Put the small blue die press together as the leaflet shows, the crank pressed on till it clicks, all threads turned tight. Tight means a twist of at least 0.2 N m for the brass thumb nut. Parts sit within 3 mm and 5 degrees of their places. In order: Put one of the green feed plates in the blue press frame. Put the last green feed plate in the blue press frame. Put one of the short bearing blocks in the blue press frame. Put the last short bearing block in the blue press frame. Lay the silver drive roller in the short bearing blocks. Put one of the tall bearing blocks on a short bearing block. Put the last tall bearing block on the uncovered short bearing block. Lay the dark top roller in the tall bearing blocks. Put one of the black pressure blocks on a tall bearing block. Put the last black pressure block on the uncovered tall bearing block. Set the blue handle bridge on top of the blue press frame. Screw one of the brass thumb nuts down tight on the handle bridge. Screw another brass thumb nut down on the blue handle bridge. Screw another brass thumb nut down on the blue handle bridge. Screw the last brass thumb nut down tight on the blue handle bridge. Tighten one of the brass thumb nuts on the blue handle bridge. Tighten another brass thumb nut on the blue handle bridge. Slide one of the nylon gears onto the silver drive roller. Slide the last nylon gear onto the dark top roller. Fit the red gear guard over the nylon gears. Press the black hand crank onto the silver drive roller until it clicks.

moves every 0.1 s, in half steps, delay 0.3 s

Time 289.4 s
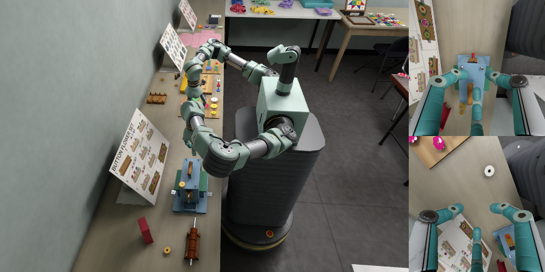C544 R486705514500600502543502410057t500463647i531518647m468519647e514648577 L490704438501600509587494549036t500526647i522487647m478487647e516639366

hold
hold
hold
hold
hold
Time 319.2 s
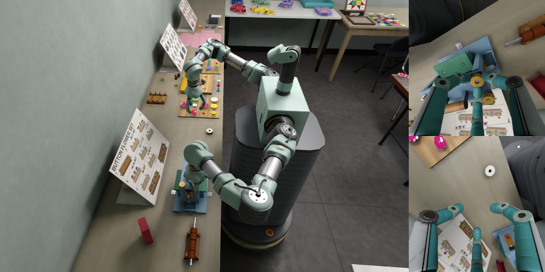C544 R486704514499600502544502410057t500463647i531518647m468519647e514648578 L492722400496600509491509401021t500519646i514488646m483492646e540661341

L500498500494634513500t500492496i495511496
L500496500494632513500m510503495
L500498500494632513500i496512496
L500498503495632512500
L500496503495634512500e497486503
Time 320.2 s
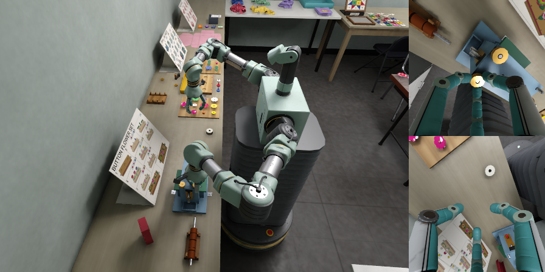C544 R486704514499600502544502410057t500463647i531518647m468519647e514648578 L492722399497600509421492561021t500520646i514489645m485492645e540656342

L502496504495634512500
L502498504495634512500
L503498503495634512500t500491496m512500496
L502498501495634512500i494511496m513497497
L502498501495634512500m514494497
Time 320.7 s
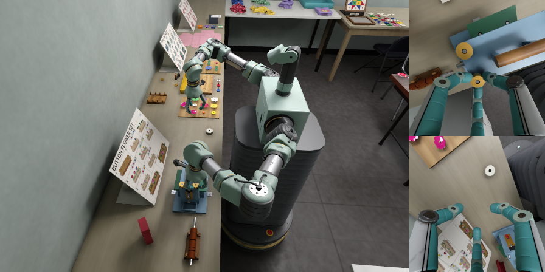C544 R486704514499600502544502410057t500463647i531518647m468519647e514648578 L492722400496600509510492599021t500519646i516492646m483494645e540654342

L500498503495634512500
L500498503495634512500
L500498503495634512500
L500498503495626512500
L499498502496588510500t499494497i491514493
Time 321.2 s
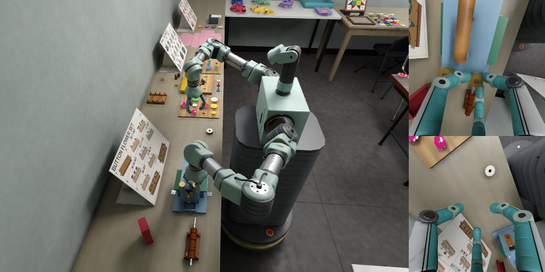C544 R486704514499600502544502410057t500463647i531518647m468519647e514648578 L492722400496600509590499543021t500518645i515488646m483497645e540653342

L500498503499546504500i490510494
hold
hold
hold
L502498504503500503500t500495498i493508495m508501497
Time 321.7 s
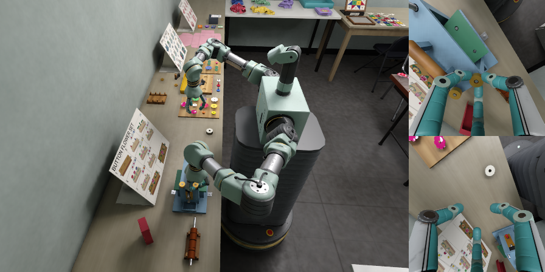C544 R486704514500600502544502410057t500463647i531518647m468519647e514648578 L492722399496600509597506476020t500518645i517491647m483495646e540653342

L503498503507500504500t500498499i498503498m503499499
L503498503509500505500t500501500i501500500m500499500
L502498501510492504500t500502500i502499500m499498500
L502496501507452495500t500503500i503499500m498497500
L503492503503408487500
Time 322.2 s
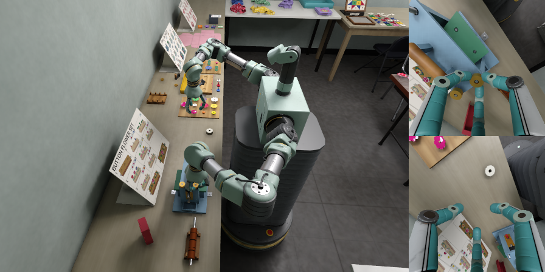C544 R486704514499600502544502410057t500463647i531518647m468519647e514648578 L492722399495599512597508475022t500519645i518490646m482496646e542654341

L502488504503376481500
L502488504504366483500e489496506
L502490501507364482500i502498500m498497500
L504494501507362482500
L504496501507362482500i501499500m499498500
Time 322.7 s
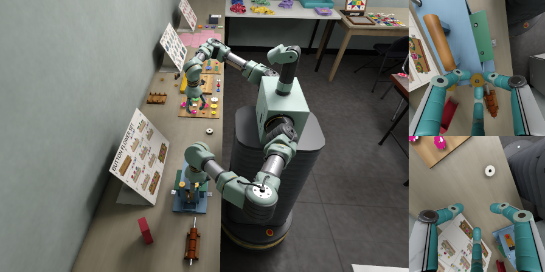C544 R486704514500600502544502410057t500463647i531518647m468519647e514648578 L492721400495599512592500540028t500522645i520490646m480493646e542655341

L503498500507362482500t500501501m500498501
L502496501507362485500t500502501m500498501e496504502
L502496501507362485500t500502501
L503496503506364484500t500502501m500499500
L503498503507364482500m500499500
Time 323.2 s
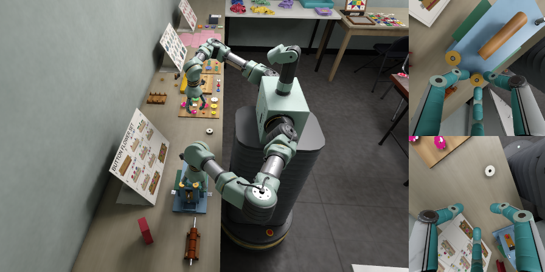C544 R486704514499600502544502410057t500463647i531518647m468519647e514648578 L492721400495599512509488599031t500523646i522488646m479489646e542657340

L503498503507362482500
L502498501507362485500e496504502
L502496501507362485500
L503496503507362485500
L503496503507362482500
